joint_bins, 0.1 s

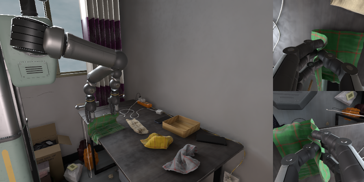R joints 76 -7 -115 101 -57 -20 97, 288 145 826, -2 21 -98, -11 97 21, 0, tips 0 -5 145, 23 -3 145, 0 10 149, -23 -3 145. L joints 87 21 -122 96 -69 -8 -99, 469 176 832, -2 20 -98, 10 -97 -20, 0, tips 0 8 145, 23 0 145, 0 -8 149, -23 5 145. Torso joints 812. Base. Camera 146 -873 1255, 43 87 -23, 89 -45 -4

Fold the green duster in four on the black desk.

127 134 126 131 133 126 123 0 128 128 128 128 128 128 128 128 128 128 128 128 126 122 128 122 126 130 129 0 128 128 128 128 128 128 128 128 128 128 128 128 128 128 128 128
